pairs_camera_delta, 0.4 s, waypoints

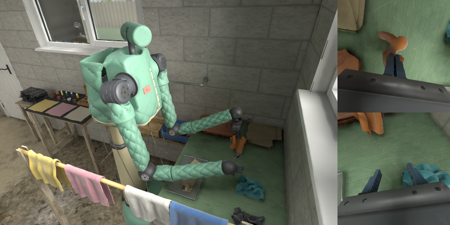R 450 366 1375, 49 23 84, 84 13 -53, 66. L 528 180 1556, 25 86 45, -46 51 -72, 3. Base. Camera 1974, -6 -85 -53

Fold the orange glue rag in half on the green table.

R: position x=-2 y=-4 z=-7 rotation rx=-9.5 ry=-1.1 rz=+2.9 | L: position x=+14 y=+2 z=-3 rotation rx=+4.8 ry=+15.8 rz=+7.0 grip=+1 | base forward=+0 left=+0 turn_left=+0.0
